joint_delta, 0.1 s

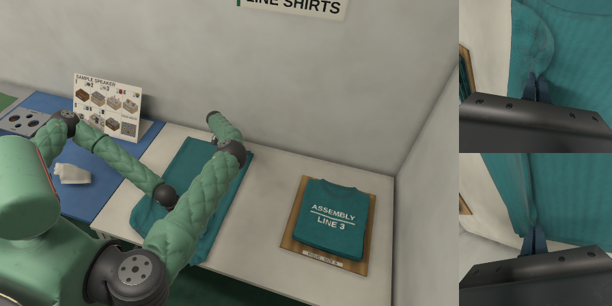R joints 86 8 -122 45 84 -85 42, 1016 -181 807, -1 -55 -84, 1 84 -55, 3. L joints 82 22 -114 120 -123 39 -70, 515 -165 814, 0 -54 -84, 1 84 -54, 5. Torso joints 709. Base. Camera -169 -562 2059, 66 23 -72, 33 -94 0

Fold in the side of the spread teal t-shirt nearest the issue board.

R500500500500500500500499 L499499500498499500500499 B500500500
